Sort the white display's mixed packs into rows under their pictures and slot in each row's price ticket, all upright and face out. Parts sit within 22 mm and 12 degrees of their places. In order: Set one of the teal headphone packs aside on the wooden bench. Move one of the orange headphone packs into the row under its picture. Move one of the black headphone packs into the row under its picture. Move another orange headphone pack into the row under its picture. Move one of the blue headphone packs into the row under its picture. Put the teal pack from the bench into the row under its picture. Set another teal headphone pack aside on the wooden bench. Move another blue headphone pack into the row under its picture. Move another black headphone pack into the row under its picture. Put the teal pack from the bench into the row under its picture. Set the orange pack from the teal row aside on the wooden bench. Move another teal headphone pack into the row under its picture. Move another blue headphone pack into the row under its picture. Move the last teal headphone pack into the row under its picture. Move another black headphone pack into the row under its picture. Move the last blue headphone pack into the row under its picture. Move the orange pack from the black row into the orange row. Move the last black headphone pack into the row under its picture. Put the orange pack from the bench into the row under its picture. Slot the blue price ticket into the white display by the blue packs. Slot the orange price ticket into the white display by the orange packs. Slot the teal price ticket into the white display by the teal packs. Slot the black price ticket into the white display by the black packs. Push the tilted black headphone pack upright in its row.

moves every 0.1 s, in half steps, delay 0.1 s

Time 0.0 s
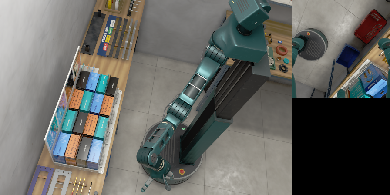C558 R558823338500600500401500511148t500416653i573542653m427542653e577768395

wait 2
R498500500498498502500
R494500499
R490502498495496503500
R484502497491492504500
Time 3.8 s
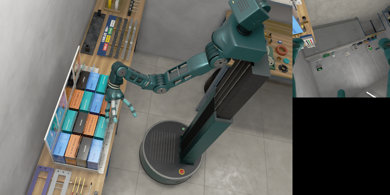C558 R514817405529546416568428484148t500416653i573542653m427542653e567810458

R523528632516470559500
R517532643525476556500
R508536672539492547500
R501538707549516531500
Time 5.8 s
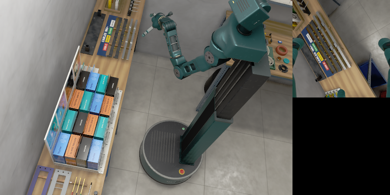C558 R564828578484590541521544413148t500416653i573542653m427542653e604824494

R548488533515514495500
R538490524511510496500
R523494515507506497500
R513498507
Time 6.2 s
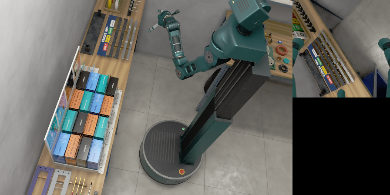C558 R573825585490585551515552416148t500416653i573542653m427542653e607825494

hold
hold
R498498500
hold
Rt500499499i499499500m501499500
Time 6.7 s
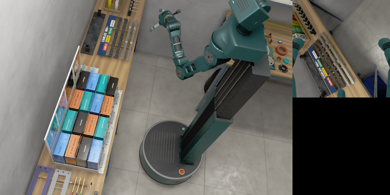C558 R574825585491585552514553416148t500416653i573542653m427542653e607825494

Rt500513504
Rt500523507
Rt500523506
Rt500525504
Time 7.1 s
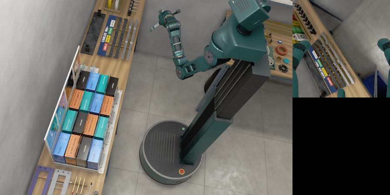C558 R574825585491585552515553416139t500431657i571541653m429541653e607825494

Rt500530499
Rt500530497
Rt500529494
Rt500528490
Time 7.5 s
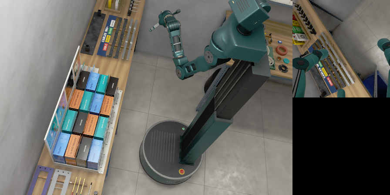C558 R574825585491585552515553416119t500462658i571541653m429541653e607825494

Rt500526488
Rt500525485
Rt500522483
Rt500520481
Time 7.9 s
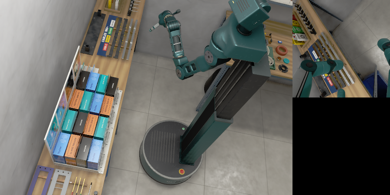C558 R574825585491585552514553416094t500499642i571541653m429541653e607825494

R500504500t500517482
R500516500t500514486e500516498
R500532500t500511490e500534498
R500546500t500510491e500544498
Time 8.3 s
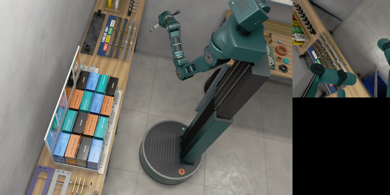C558 R574826585491585552514553416106t500519623i571541653m429541653e607826494

R500546500t500508493e501544496
R500542500t500504492e500542498
R500528500t500501492e498536502
Rt500500496
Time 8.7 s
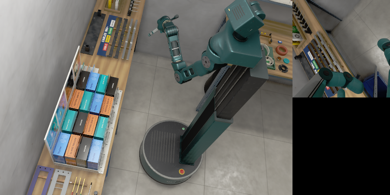C558 R574837585491585552515553416113t500529612i571541653m429541653e607835493

Rt500500496
Rt500500497
hold
Rt500500498
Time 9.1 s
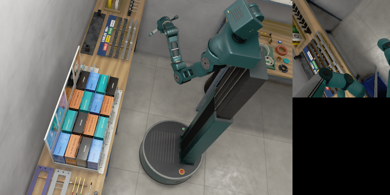C558 R574837585491585552514553416113t500529606i571541653m429541653e607837494

Rt500499498 B500500501
B501500505
Rt500499498 B503500512
Rt500499497 B505500520
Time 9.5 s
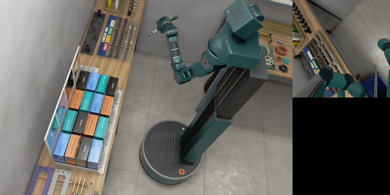C558 R574837585491585552515553416113t500529604i571541653m429541653e607837494

B506500528
R496500499 B507500535
B509500541
R499500498t500500501 B511500547
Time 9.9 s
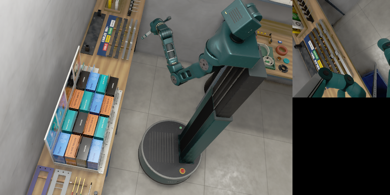C558 R560837578486585551522553418112t500528601i571541653m429541653e602837491

R499500497 B512501554
B513501560
Rt500501502 B515501564
B516501568
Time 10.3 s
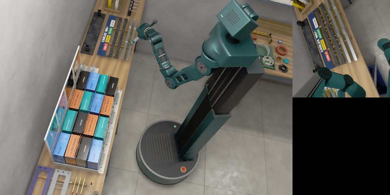C558 R537837563478585548535553423112t500528602i571541653m429541653e593837484

B517501573
R498500499t500499498 B517501577
B518501581
Rt500499497 B518502583
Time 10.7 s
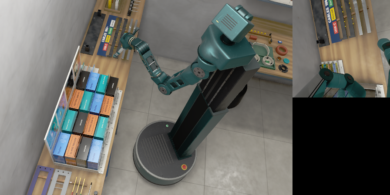C558 R510837538468585542551553432112t500528603i571541653m429541653e583837474

B519502585
B519502586
B520502586
Rt500500501 B520502586
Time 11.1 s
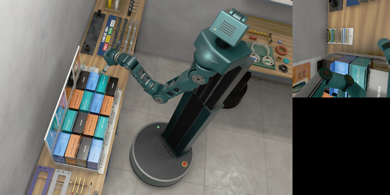C558 R487837502459585533567553447112t500528600i571541653m429541653e574837458

B520502585
R502498499501498502500t500500502 B519502585
B518502583
R502500499500500500500t500501502 B518502580
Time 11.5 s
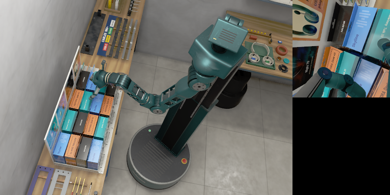C558 R475837466452585523577553464112t500528601i571541653m429541653e569837440

B517502576
B516502572
Rt500499498 B515502568
R500498502 B515501564
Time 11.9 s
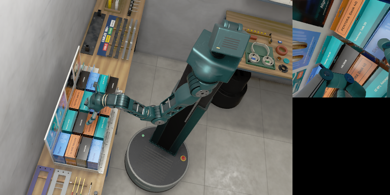C558 R471837423448585510583553484112t500529603i571541653m429541653e568837424

Rt500499498 B514501559
B512501554
Rt500500499 B510501549
B509501542
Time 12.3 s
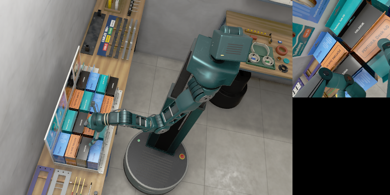C558 R475837395447585501585553499112t500528601i571541653m429541653e570837411

R502500504t500500501 B508501536
B506501528
R500500502 B504501521
Rt500501501 B503501514
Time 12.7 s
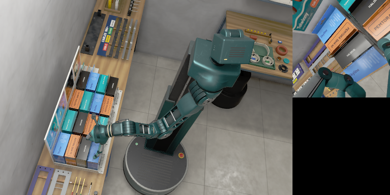C558 R479837379447585496585553507112t500528602i571541653m429541653e573837404

R498500504t500501501
Rt500501502
Rt500500501
Rt500499498
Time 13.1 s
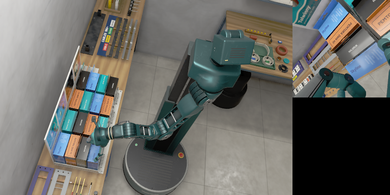C558 R479837377447585495584553508113t500529603i571541653m429541653e573837403

hold
hold
Rt500499499 B498500500
B491500501
B480500502
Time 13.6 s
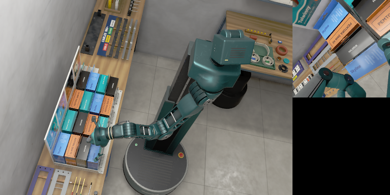C558 R479837377447585495584553508112t500528601i571541653m429541653e573837403

B468500506
Rt500501501 B457499511
B448499512
Rt500501502 B441499511
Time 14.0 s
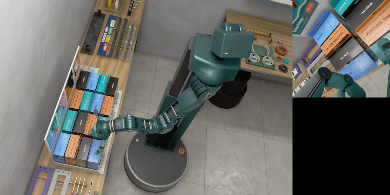C558 R481838389447585495585553508112t500527601i571541653m429541653e576837415

B436498510
Rt500501502 B433498511
B432498509
Rt500499498 B434498507
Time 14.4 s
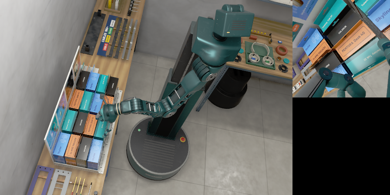C558 R488837412447585494584553510112t500528603i571541653m429541653e581837440

B438498506
B444499504
Rt500500499 B452499503
B462499503
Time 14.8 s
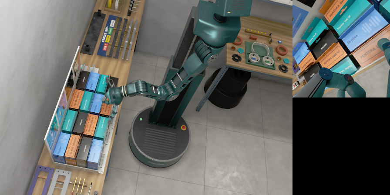C558 R493837433448585492584553512112t500528601i571541653m429541653e586837465

B473499502
B484499499
Rt500500501 B495499495
B500499483
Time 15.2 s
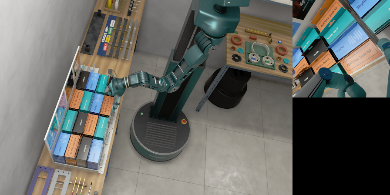C558 R496837448448585492584553512112t500528601i571541653m429541653e588837478

Rt500500502 B501499465
R498500500t500501502 B500499448
R497500508t500501502 B500499438
B500499435
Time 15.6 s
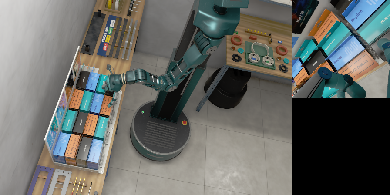C558 R490837457447585497585553505112t500528603i571541653m429541653e585837480

Rt500499498 B500499438
B500499448
B500499463
R502498496t500499499 B500499483
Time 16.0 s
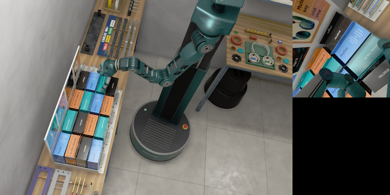C558 R482837483447585506584553490112t500528602i571541653m429541653e580837487

R502498498t500500499
R502498498
hold
Rt500500501
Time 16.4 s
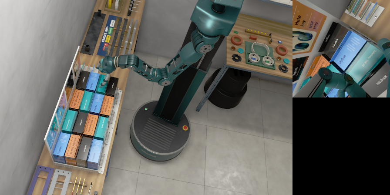C558 R482837487448585508584553487112t500528601i571541653m429541653e579837489

hold
Rt500501502
Rt500501502
Rt500501502
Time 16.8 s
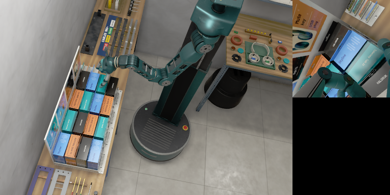C558 R482837486448585508584553487112t500528602i571541653m429541653e579837488

hold
Rt500499498
B500500500 E496500
E480499
Rt500499499 E454498
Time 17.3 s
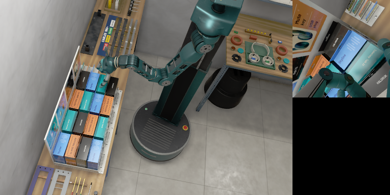C558 R482837486448585508584553487112t500528602i571541653m429541653e579837488

E423496
E392495
E367494
Rt500501501 E348493
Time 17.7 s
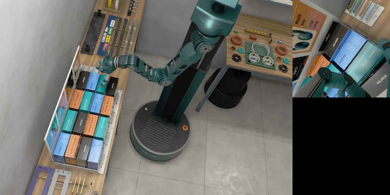C558 R482837486448585508584553487111t500527601i571541653m429541653e579837488

E339492
Rt500501501 E337492
Rt500501502 E346493
E362494
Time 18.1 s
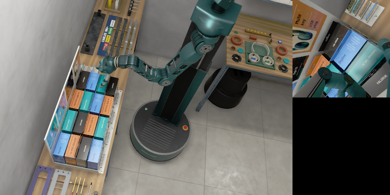C558 R482837486448585508584553487112t500528602i571541653m429541653e579837488

E386495
Rt500499498 E416496
E450498
Rt500499498
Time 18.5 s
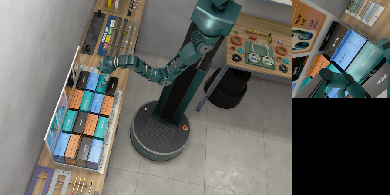C558 R482837486448585508584553487112t500528602i571541653m429541653e579837488

Rt500499499
Rt500500499
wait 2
Rt500500501
R500502500t500499500
R494514499t500500501
